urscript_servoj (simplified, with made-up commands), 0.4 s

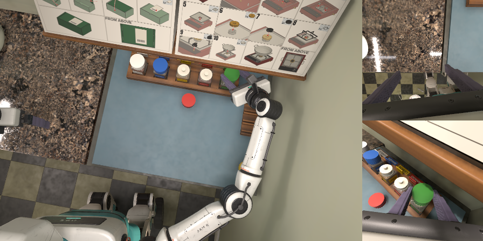R joints 92 61 -78 47 112 -65 -44, 664 -519 164, 65 31 -70, 43 -91 0, 57. L joints 117 34 -81 87 -67 114 -120, 440 175 279, 0 0 -100, 0 -100 0, 128. Torso joints 372. Base. Camera 332 -328 1158, 15 0 -99, 2 -100 1
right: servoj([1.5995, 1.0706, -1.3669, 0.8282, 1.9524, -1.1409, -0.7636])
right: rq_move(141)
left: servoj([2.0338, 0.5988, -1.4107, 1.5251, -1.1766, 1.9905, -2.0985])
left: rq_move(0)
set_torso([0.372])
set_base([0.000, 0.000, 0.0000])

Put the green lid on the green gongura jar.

right: servoj([1.5532, 1.0966, -1.3546, 0.8706, 1.9710, -1.0965, -0.7703])
right: rq_move(161)
set_base([0.000, 0.000, -0.0002])
